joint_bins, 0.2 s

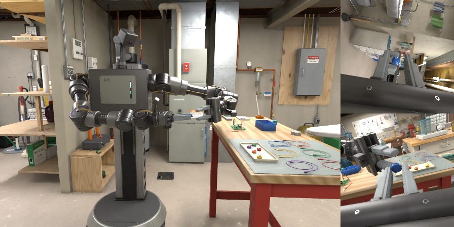R joints 60 -20 -80 66 -3 3 -123, 460 406 985, 8 99 9, 100 -8 -1, 19. L joints -48 72 46 111 -20 37 -25, 456 454 995, 66 -74 -11, 2 -13 99, 26. Torso joints 637. Camera 1358 374 1144, -99 -5 -16, -5 100 0

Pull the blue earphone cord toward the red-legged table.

128 128 128 128 128 128 128 0 127 123 156 122 87 121 115 61 127
